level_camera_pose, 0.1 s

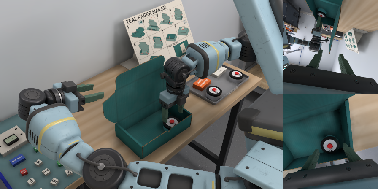R 125 750 830, 0 100 0, 77 0 64, 74. L -150 569 739, 74 25 63, -65 2 76, 50. Base. Camera 824, 0 62 79, 100 -1 0
R531688457500600500577500564074 L463642435574525563435502576050 B500500500

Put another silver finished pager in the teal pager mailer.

R536678461501600500577499564074
